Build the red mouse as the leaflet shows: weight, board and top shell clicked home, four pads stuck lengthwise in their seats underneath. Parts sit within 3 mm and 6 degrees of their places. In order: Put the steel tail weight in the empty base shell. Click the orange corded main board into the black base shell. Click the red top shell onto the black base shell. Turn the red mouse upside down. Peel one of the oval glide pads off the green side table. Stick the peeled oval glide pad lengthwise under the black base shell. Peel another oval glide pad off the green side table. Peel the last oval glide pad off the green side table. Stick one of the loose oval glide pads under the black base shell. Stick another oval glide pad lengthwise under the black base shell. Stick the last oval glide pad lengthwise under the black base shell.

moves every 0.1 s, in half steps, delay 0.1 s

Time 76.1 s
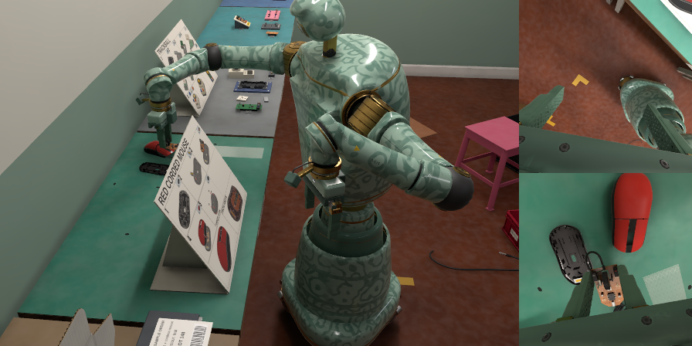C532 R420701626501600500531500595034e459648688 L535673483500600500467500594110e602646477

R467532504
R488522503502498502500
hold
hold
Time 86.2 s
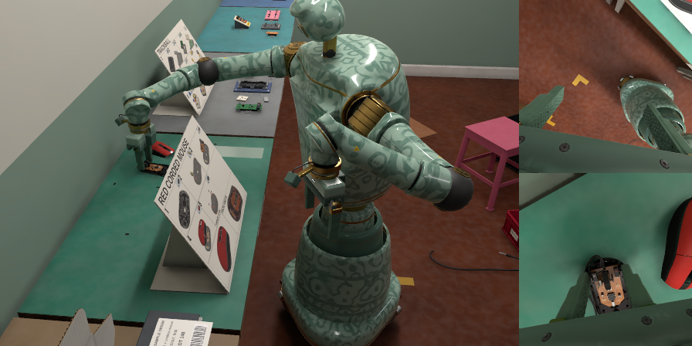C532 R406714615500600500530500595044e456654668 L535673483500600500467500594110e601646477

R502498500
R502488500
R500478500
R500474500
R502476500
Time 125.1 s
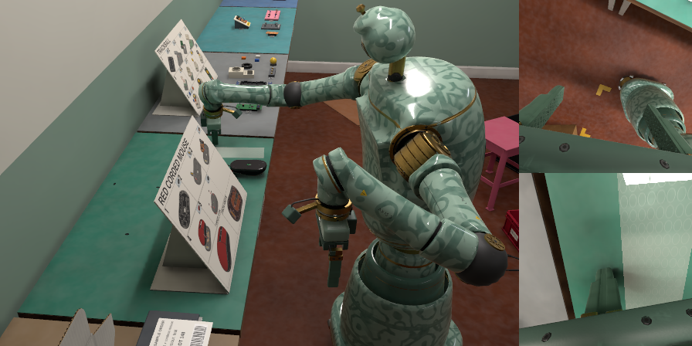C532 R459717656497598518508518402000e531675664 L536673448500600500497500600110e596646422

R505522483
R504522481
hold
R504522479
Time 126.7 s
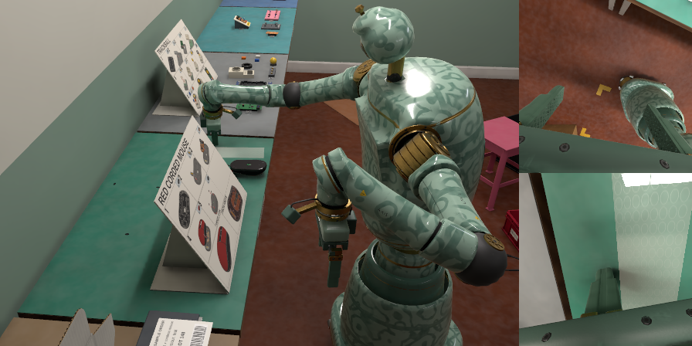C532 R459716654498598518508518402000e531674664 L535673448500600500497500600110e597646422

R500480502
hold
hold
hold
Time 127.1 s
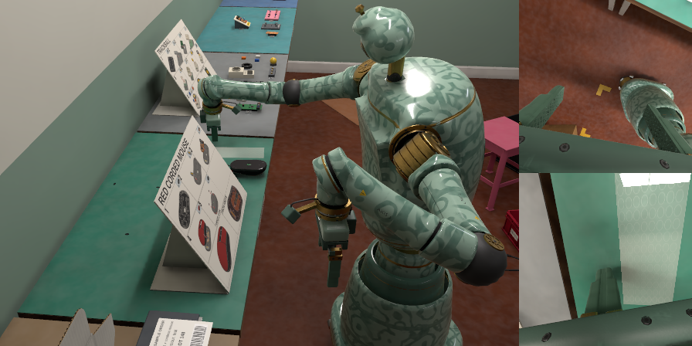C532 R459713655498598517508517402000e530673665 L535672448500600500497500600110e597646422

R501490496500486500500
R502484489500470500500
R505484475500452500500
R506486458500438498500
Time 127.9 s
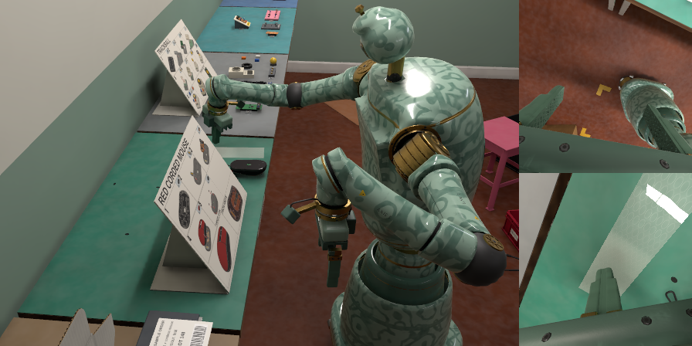C532 R461709642488598513568518429000e532676665 L535673448500600500497500600110e596646422

R510500445500426498500e504520487
R510504445500426498500
R508508447500430498500
R509512451500434498500
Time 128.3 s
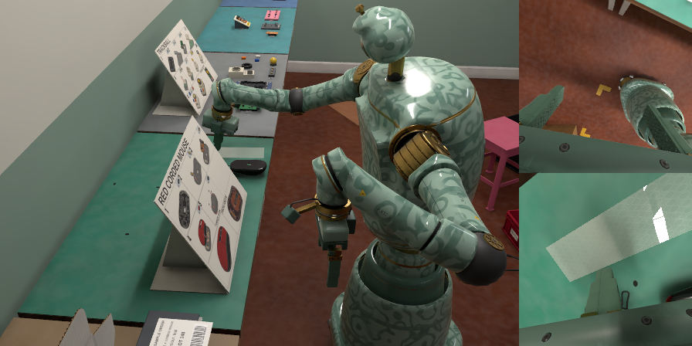C532 R464709630483598504596517476000e533680663 L535673448500600500497500600110e597646422

R506518468500448500500
R503522485500466500500
R503514495498484500500
R502504500
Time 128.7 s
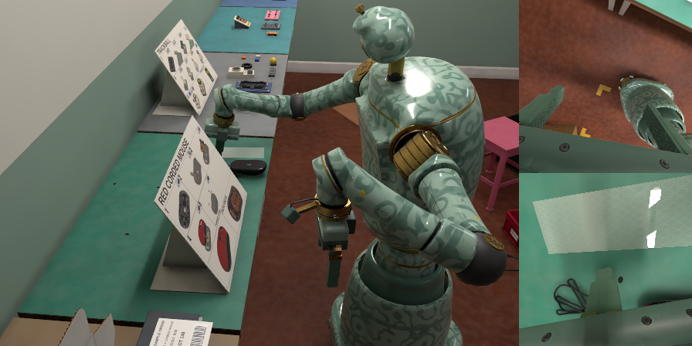C532 R465713624483599499598517509000e534684660 L535673448500600500497500600110e597646422

hold
hold
R500502500501504496500
R500504500500508490500
R498506498501512484500
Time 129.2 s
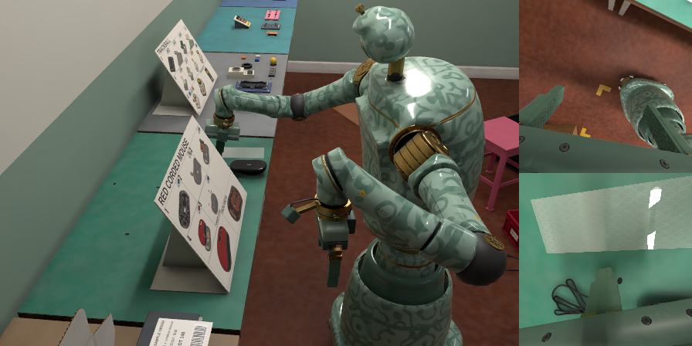C532 R465714624483599498598517510000e534684660 L535673448500600500497500600110e597646422

R498508498500514482500
R498508498501512484500
R500508498499510486500
R500510498
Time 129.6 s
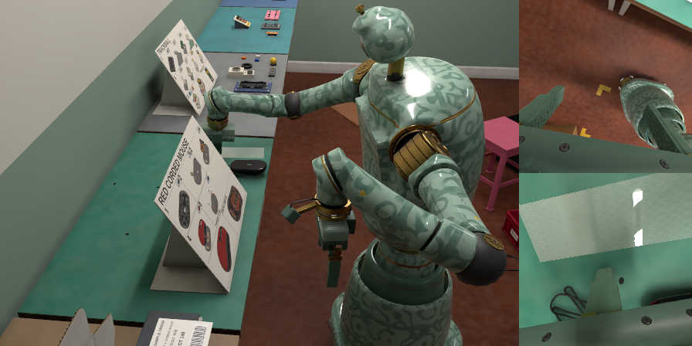C532 R464716624496600500600504500000e529680657 L535673448500600500497500600110e597646422

R500514498500502498500e500510488
R498508492e497510486
R499504484
R497504476
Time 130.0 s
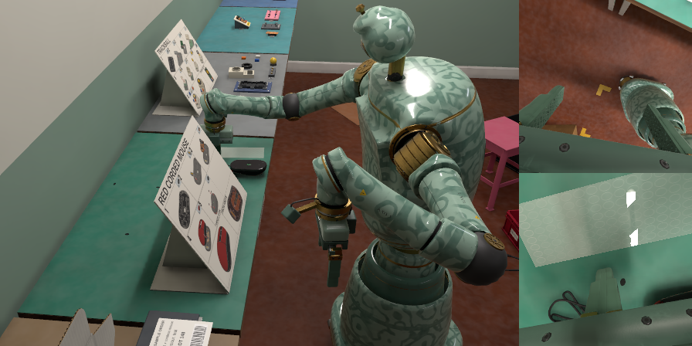C532 R464717624500600500600500497000e528681654 L536672449500600500497500600110e596646422

R497504474
R497504476
R496506478500498500500
R497506484499492504500
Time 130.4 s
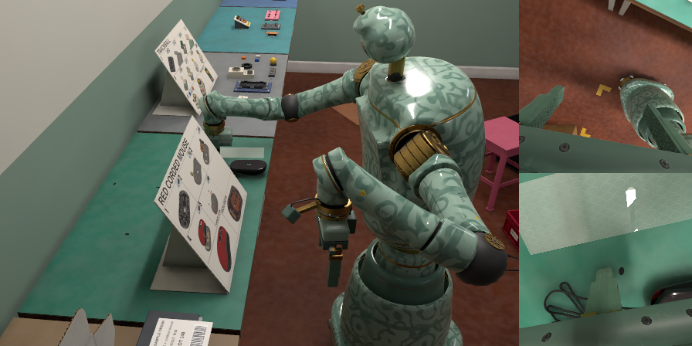C532 R464717619500600500600500497000e527681652 L536672448500600500497500600110e596646422

R498506492498486511500
R502506500497478517500
R502506502498472521500
R505506503499476516500
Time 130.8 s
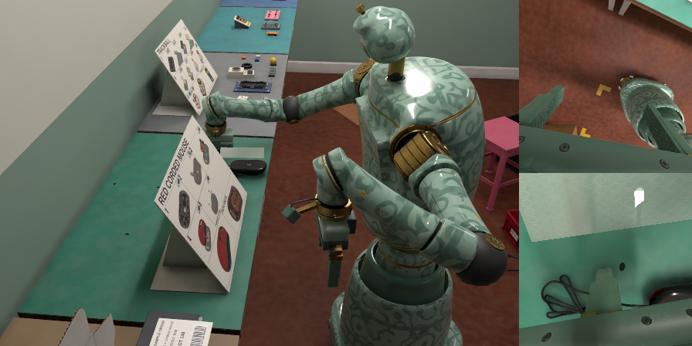C532 R463717617493600499599507508000e529683652 L536673448500600500497500600110e597646422

R505508503498482513500
hold
R505508505502496500500
hold
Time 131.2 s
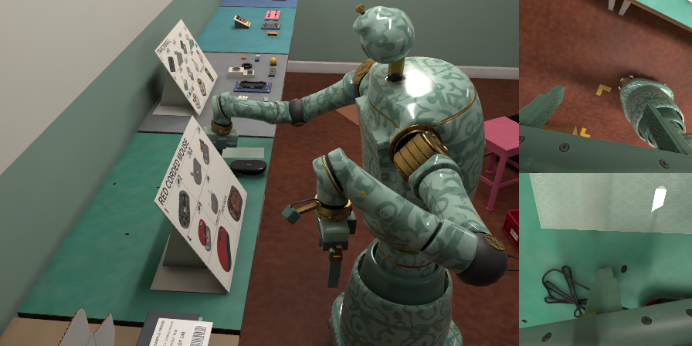C532 R463717617482598495596519520000e533687655 L536673448500600500497500600110e597646422

R505508505502498498500
hold
hold
R509508506
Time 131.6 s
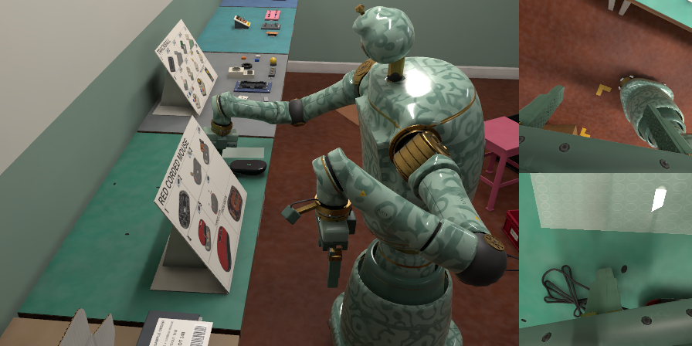C532 R463717617482598495596518521000e533687655 L535673448500600500497500600110e597646422

R512508508
R514508508
R513508506
R513508506
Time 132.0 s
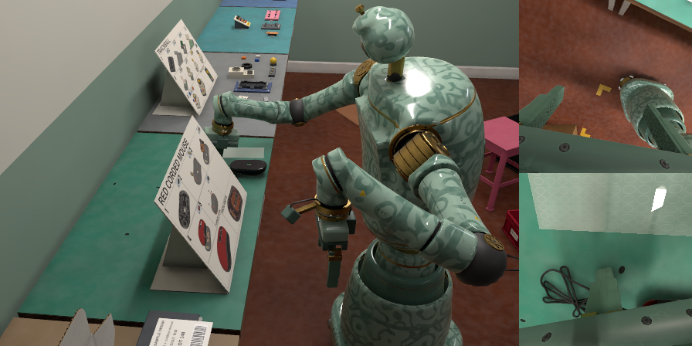C532 R464717617482598495596518521000e534687656 L535673448500600500497500600110e596646422

R513508506
R513508506
R515508505502500498500
R515508505502502498500
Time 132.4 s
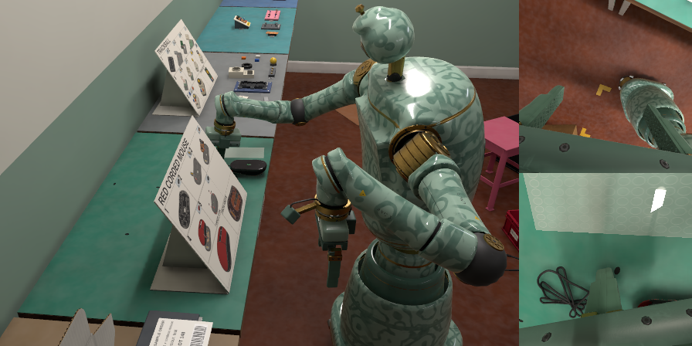C532 R465717618482598495596519521000e535687657 L535673448500600500497500600110e596646422

R513508506502504498500
R515508505502504498500
R518508507e509508502
R522508506
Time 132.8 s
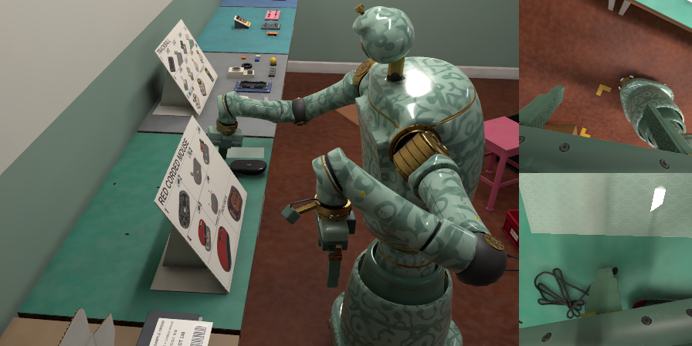C532 R467717618482598496597519518000e536687659 L535673448500600500497500600110e596646422

R524508506502502498500
R528508507502506498500
R532508508501508496500
R534508508501510496500
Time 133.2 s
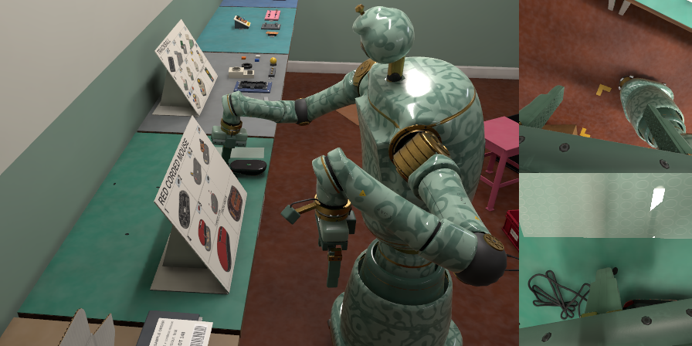C532 R471717619481598496597519515000e538688661 L535673448500600500497500600110e596646422

R534506508502510498500
R534506506502510498500
R532506506501512496500
R532506506501512496500
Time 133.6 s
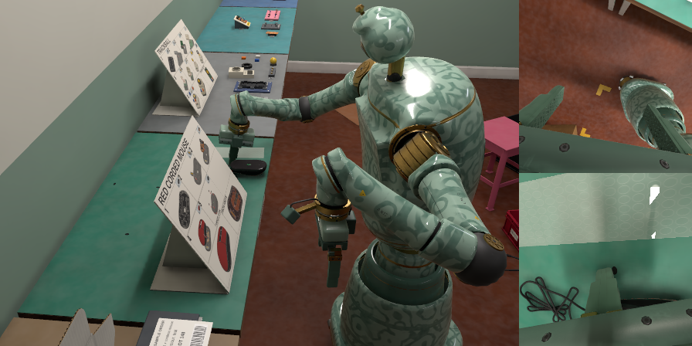C532 R477717620481598498598519508000e542688665 L535673448500600500497500600110e596646422

R533506504502510498500
R533506504502510498500
R533506502502508498500
R533506502502500498500
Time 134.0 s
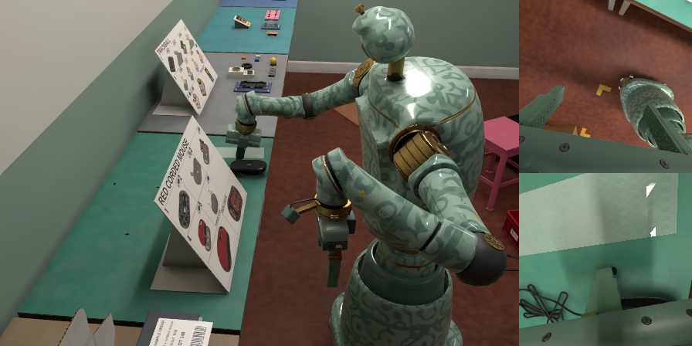C532 R483717621481598500598519499000e544687668 L535673448500600500497500600110e596646422

R535506499499488496500
R535506499499478496500e520508510
R535504499502472498500e522510510
R533504502502466498500
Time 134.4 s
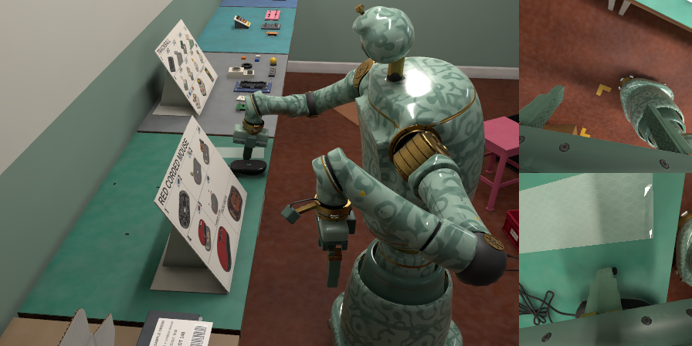C532 R489717621482598498598518505000e548687671 L535673448500600500497500600110e596646422

R531504502502462498500
R529504504502460498500
R527504505502458498500
R525504505502460498500e522506508
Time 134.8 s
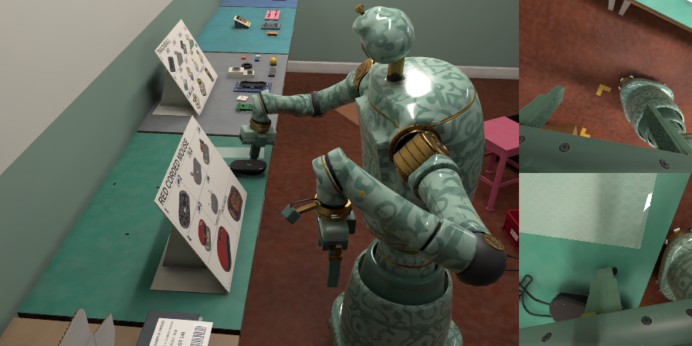C532 R494717621483598494593518531000e552688674 L535673448500600500497500600110e596646422

R524504508502466498500e522506506
R520504510502478498500
R516504509
R511504506
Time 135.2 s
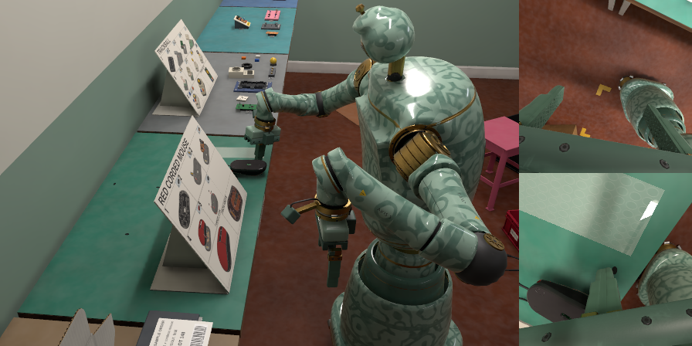C532 R499717622485598490583518552000e556688676 L535673448500600500497500600110e597646422

hold
hold
hold
hold
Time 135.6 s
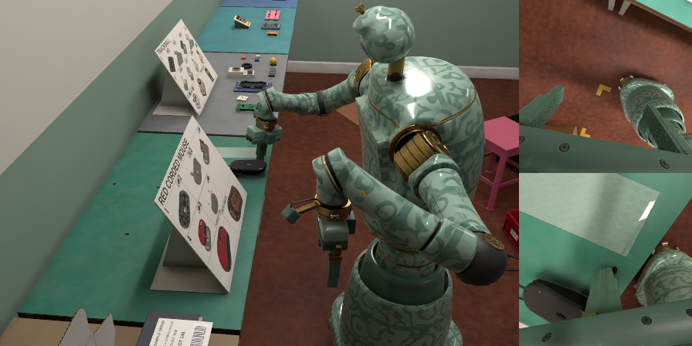C532 R500717622485598490583518553000e557688676 L535673448500600500497500600110e597646422

hold
R507506505
R512508508502494500500
R514508508502484498500
R516508509502474498500
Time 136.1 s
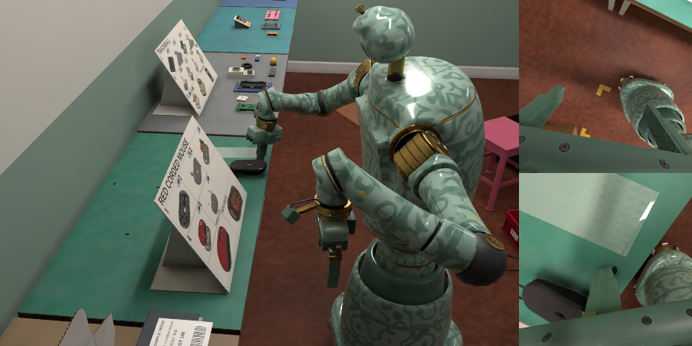C532 R500717622484598490582518554000e558688677 L535673448500600500497500600110e597646422

R516508509502466498500
R516508509502462498500e513508502
R516508509502460498500e510508500
R516508509504458497500e510504500
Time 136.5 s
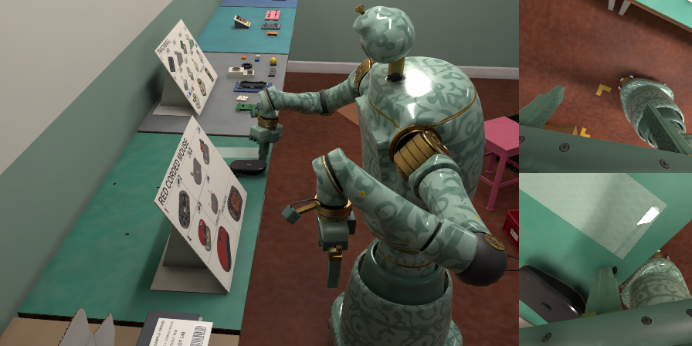C532 R502717623487598486568519571000e560688678 L535673448500600500497500600110e597646422

R516508511504460497500e511502502
R515508513502460498500e511502502
R515508515502460498500e509502504
R514508520504460497500e509500504
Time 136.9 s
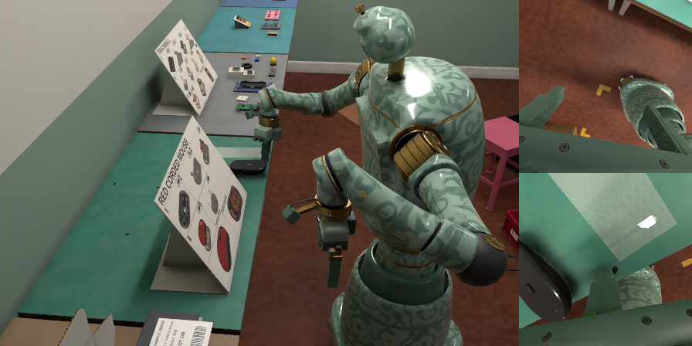C532 R504717624491598483544519588000e562689678 L535673448500600500497500600110e597646422

R514508522504462497500e509500504
R513508524504466499500
R511508524504472499500
R507508525504482499500
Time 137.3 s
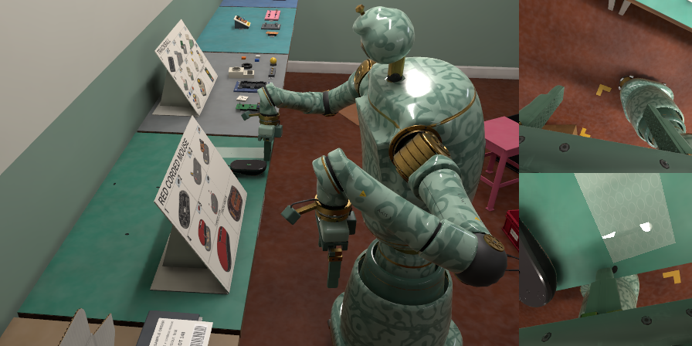C532 R506717627496598482519519596000e563689679 L535673448500600500497500600110e597646422

R507508525504490497500
R505508524
hold
hold
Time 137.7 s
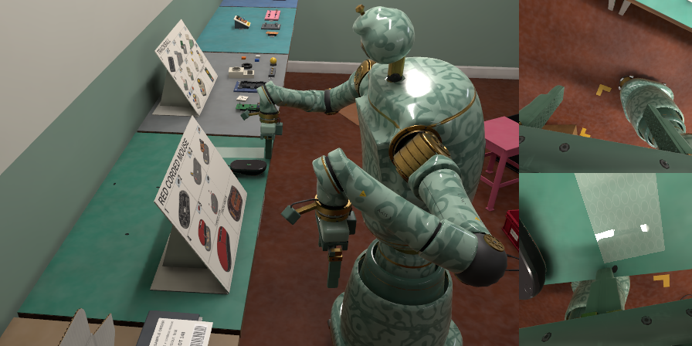C532 R507717630498598481510519598000e565688680 L535673448500600500497500600110e596646422

hold
R501506506
R500504502
R500498500
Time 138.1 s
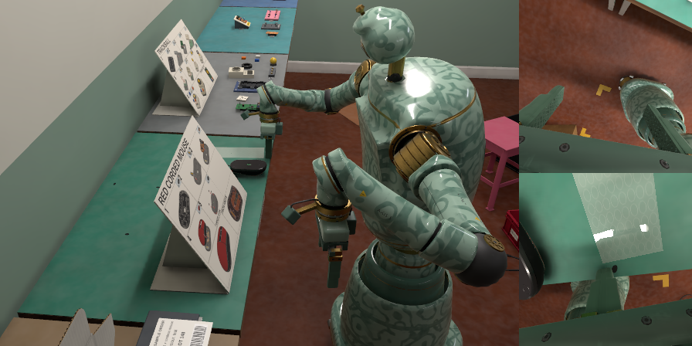C532 R507718630498598482510518598000e565688680 L535673448500600500497500600110e596646422

R500494498
R497494494
R494498491
R497504493
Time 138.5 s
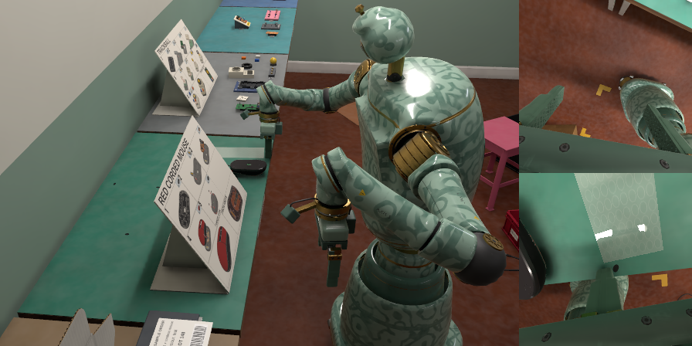C532 R507717630499599483511517598000e563687681 L535672449500600500497500600110e596646422

R500506498
R500506500
R500508500
R501508504
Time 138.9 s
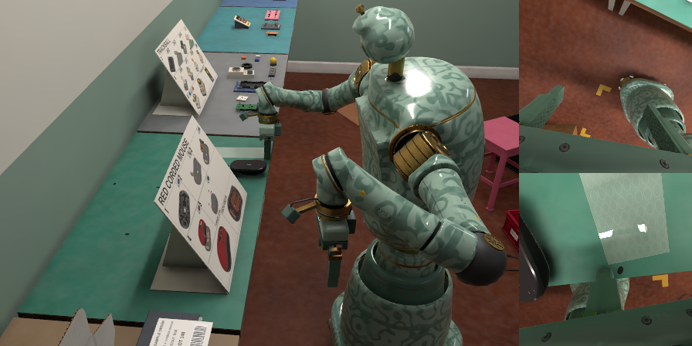C532 R506718629499599483510517598000e562688680 L535672448500600500497500600110e596646422

R501508506
R502508508
R502508510
R500508512
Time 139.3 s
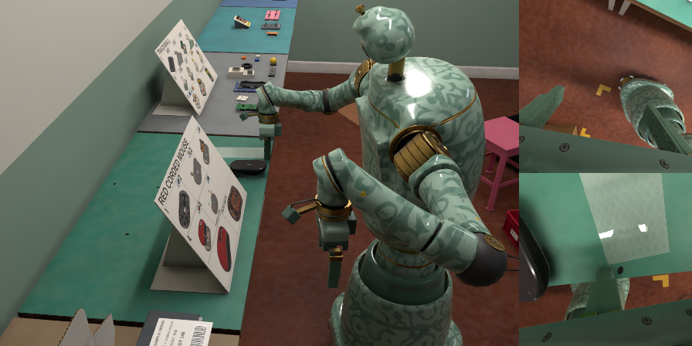C532 R506718629499598483510518598000e563688680 L536673448500600500497500600110e597646422

R501508514
R501508516
R501508516
hold
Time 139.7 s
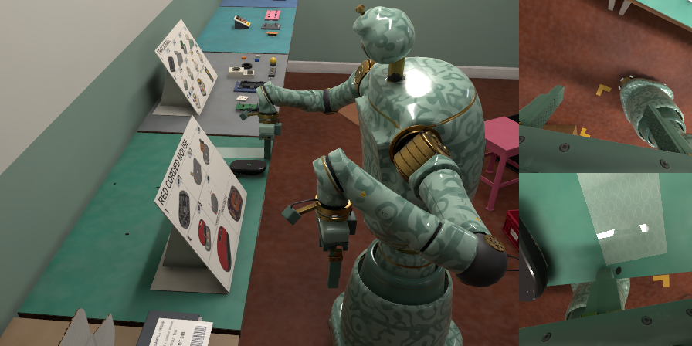C532 R506717630498598482510518598000e564688680 L536673448500600500497500600110e597646422

hold
hold
R499508516502538502500e517504503
R499508525502570502500e526500509
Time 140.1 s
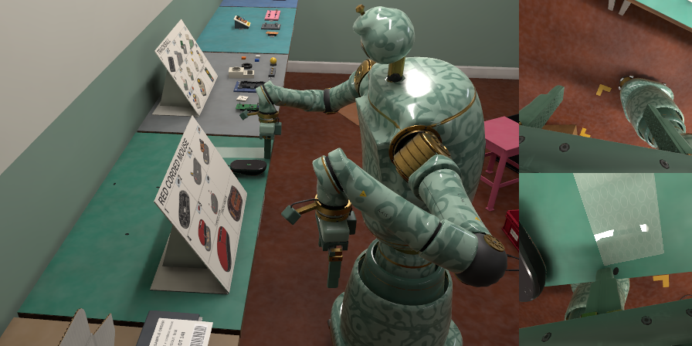C532 R506718630498598482510518598000e564688680 L535673448500600500497500600110e596646422

R503508526502554500500
R507508525
R509508525
R511506524504494499500
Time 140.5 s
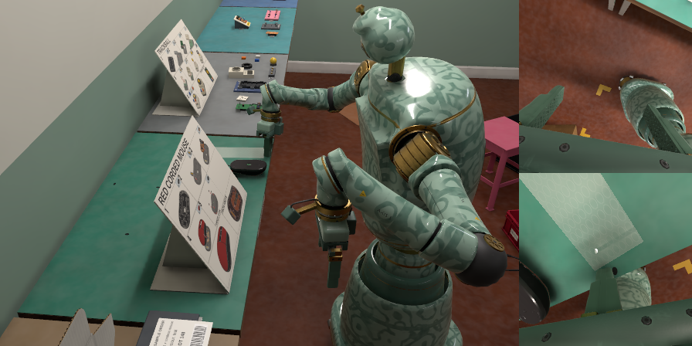C532 R506718634492598483543519588000e568687682 L535673448500600500497500600110e597646422

R515508526504468499500
R515508524504446499500e510502500
R513506524504460497500e508504500
R509506525e511500502
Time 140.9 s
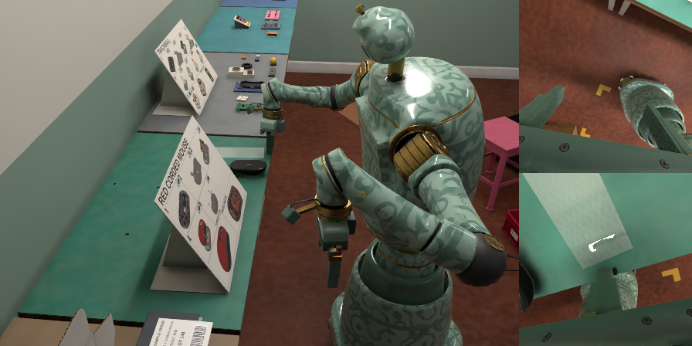C532 R508718637495598482524519595000e571686684 L535673448500600500497500600110e597646422

R505506517502496500500e509498502
hold
hold
hold
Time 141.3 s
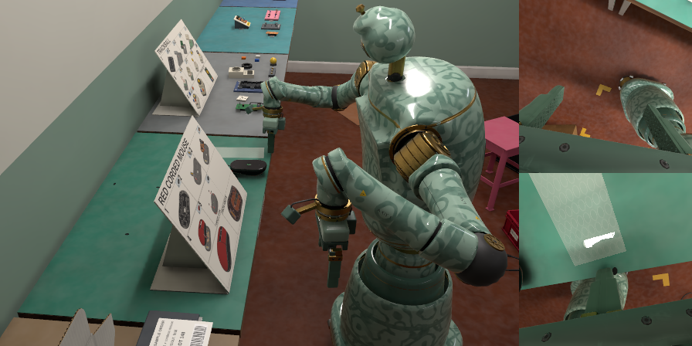C532 R509718640496598482517519597000e572686684 L535673448500600500497500600110e597646422

hold
R505508513504492497500
R506508521504486497500
R505508526502490500500
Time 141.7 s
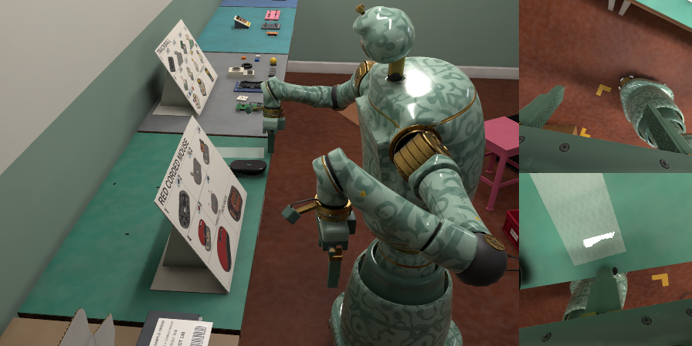C532 R510718640497598482514518597000e572686684 L535673448500600500497500600110e597646422

R505508527502496500500
R505508527
R503508528
R503508528
